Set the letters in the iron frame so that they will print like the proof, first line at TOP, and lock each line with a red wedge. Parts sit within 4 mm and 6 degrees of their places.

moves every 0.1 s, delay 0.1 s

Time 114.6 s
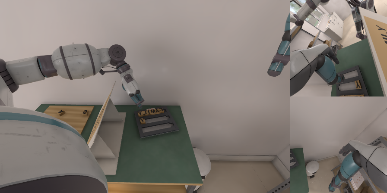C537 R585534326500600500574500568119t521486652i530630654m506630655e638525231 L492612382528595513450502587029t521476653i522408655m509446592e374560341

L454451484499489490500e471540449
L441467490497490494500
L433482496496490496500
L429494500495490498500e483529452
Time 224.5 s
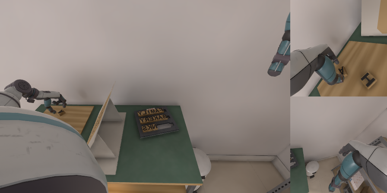C537 R585534326500600500574500568119t521486652i530630654m506630655e638525231 L356657417501600502445502416029t521476653i522408655m509446593e357601286

L499512500501499500500e501503498
L499515500t500497500i500504500
L500515500t500495500i501506500
L500511500i501506500
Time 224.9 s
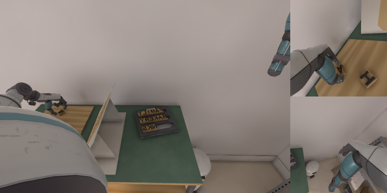C537 R585534326500600500574500568119t521486652i530630654m506630655e638526231 L356662417501600503446503416026t521475653i522410655m509446593e357602285

Lt500496500i501505500
Lt500501500i500501500
L501500500t501493499i501509498m500500499
Lt501483496i502518495m500500496
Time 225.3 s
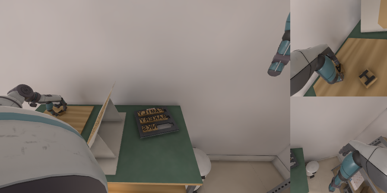C537 R585534326500600500574500568119t521486652i530630654m506630655e638525231 L356663417501600503446503416022t521472653i523414655m509446593e358604286

Lt502477494i503523493
Li503521494m500500496
L500497500t502479495m500500496
L500489500500501500500t502480496i503520495m500500496
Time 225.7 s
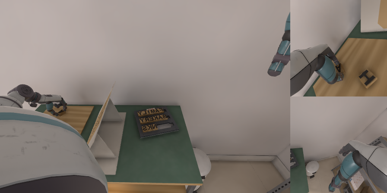C537 R585534326500600500574500568119t521486652i530630654m506630655e638525231 L356664417501600503446503416019t521470653i523416654m509445588e358604286

L504478500500503500500t502481496m500500496
L514464499500507500500t502482496i503518495m500500496
L528455498500512500500t502484496i503516496m500500496
L543453497500517500500t501485497i502515497m500500496
